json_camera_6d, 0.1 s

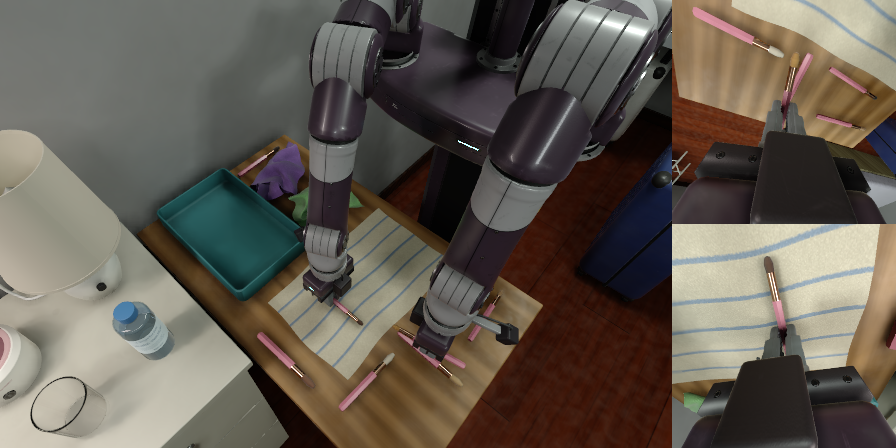R -12 152 853, 2 59 81, -68 60 -42, 10. L 163 209 693, 2 60 80, 54 -68 50, 10. Base. Camera 790, -2 -60 -80
{"right": {"position": [-0.012, 0.152, 0.853], "rotation": [0.737, 0.537, -0.410, -0.675, 0.604, -0.423], "gripper": 0.010}, "left": {"position": [0.163, 0.209, 0.693], "rotation": [-0.845, -0.421, 0.331, 0.535, -0.684, 0.496], "gripper": 0.010}, "base": [0.000, 0.000, 0.000]}

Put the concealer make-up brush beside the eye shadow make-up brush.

{"right": {"position": [-0.012, 0.154, 0.855], "rotation": [0.737, 0.537, -0.410, -0.675, 0.604, -0.423], "gripper": 0.007}, "left": {"position": [0.164, 0.208, 0.693], "rotation": [-0.845, -0.420, 0.332, 0.535, -0.684, 0.495], "gripper": 0.007}, "base": [0.000, 0.000, 0.000]}
